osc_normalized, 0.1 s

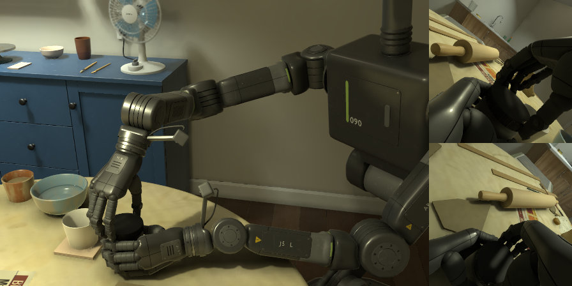R 691 -97 91, 0 0 -100, 89 46 0, 66, tips 14 5 125, 21 86 125, 4 85 125, -13 78 122, -27 84 111. L 700 -112 50, 47 -86 -18, -88 -46 -9, 53, tips 15 -9 123, 21 -78 125, 5 -78 125, -13 -79 121, -28 -80 109. Camera 932 614 586, -49 -77 -41, -84 54 0

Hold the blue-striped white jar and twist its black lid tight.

[0.002, -0.002, -0.001, 0.001, -0.002, -0.203, -0.07, 0.000, 0.000, 0.000, 0.000, 0.000, 0.000, 0.000, 0.000, 0.000, 0.000, 0.000, 0.000, 0.000, 0.000, 0.000, 0.000, 0.000, 0.000, 0.000, 0.000, 0.000, 0.20, 0.000, 0.000, 0.000, 0.000, 0.000, 0.000, 0.000, 0.000, 0.000, 0.000, 0.000, 0.000, 0.000, 0.000, 0.000]
